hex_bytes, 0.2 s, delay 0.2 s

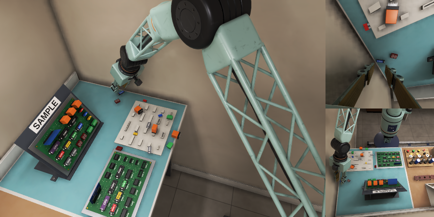R -226 851 850, -33 87 37, -75 0 -66, 43. Camera 907, -1 77 64, 100 1 0

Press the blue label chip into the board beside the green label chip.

81A7FE81C800800800C13
